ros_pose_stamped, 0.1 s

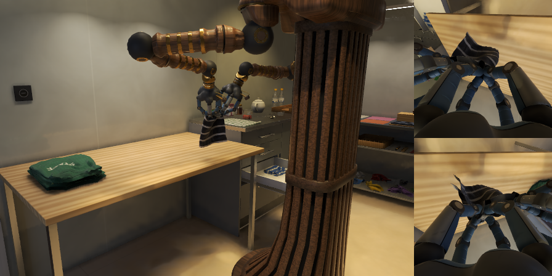R 533 -62 1088, 33 37 -87, 61 62 49, 10, tips 0 -14 176, 14 1 174, 0 16 176, -15 0 174. L 530 44 1089, 33 -37 -87, -62 61 -50, 6, tips 0 14 174, 13 1 173, -1 -12 172, -9 4 171. Base. Camera -602 1227 1319, 68 -70 -22, -72 -70 0
right_pose: {position: {x: 0.5325, y: -0.0616, z: 1.0876}, orientation: {x: 0.365, y: 0.896, z: 0.239, w: 0.086}}
right_gripper: {position: 0.0102}
right_thumb: {thumb_x: 0.0000, thumb_y: -0.0141, thumb_z: 0.1758}
right_index: {index_x: 0.0138, index_y: 0.0007, index_z: 0.1738}
right_middle: {middle_x: 0.0000, middle_y: 0.0157, middle_z: 0.1757}
right_ring: {ring_x: -0.0148, ring_y: -0.0003, ring_z: 0.1743}
left_pose: {position: {x: 0.5304, y: 0.0441, z: 1.0891}, orientation: {x: -0.371, y: 0.892, z: -0.243, w: 0.085}}
left_gripper: {position: 0.0061}
left_thumb: {thumb_x: 0.0000, thumb_y: 0.0138, thumb_z: 0.1740}
left_index: {index_x: 0.0130, index_y: 0.0007, index_z: 0.1727}
left_middle: {middle_x: -0.0005, middle_y: -0.0120, middle_z: 0.1721}
left_ring: {ring_x: -0.0094, ring_y: 0.0039, ring_z: 0.1713}
base: {forward: 0.0000, left: 0.0000, turn_left: 0.000}

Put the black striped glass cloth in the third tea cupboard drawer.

right_pose: {position: {x: 0.5326, y: -0.0625, z: 1.0882}, orientation: {x: 0.367, y: 0.895, z: 0.239, w: 0.086}}
right_gripper: {position: 0.0000}
right_thumb: {thumb_x: 0.0000, thumb_y: 0.0106, thumb_z: 0.1580}
right_index: {index_x: -0.0186, index_y: 0.0000, index_z: 0.1480}
right_middle: {middle_x: -0.0002, middle_y: -0.0208, middle_z: 0.1470}
right_ring: {ring_x: 0.0181, ring_y: -0.0002, ring_z: 0.1487}
left_pose: {position: {x: 0.5304, y: 0.0448, z: 1.0892}, orientation: {x: -0.370, y: 0.893, z: -0.241, w: 0.086}}
left_gripper: {position: 0.0000}
left_thumb: {thumb_x: 0.0000, thumb_y: -0.0066, thumb_z: 0.1591}
left_index: {index_x: -0.0170, index_y: -0.0001, index_z: 0.1499}
left_middle: {middle_x: -0.0001, middle_y: 0.0173, middle_z: 0.1496}
left_ring: {ring_x: 0.0174, ring_y: -0.0005, ring_z: 0.1500}
base: {forward: -0.0303, left: -0.0509, turn_left: 0.002}
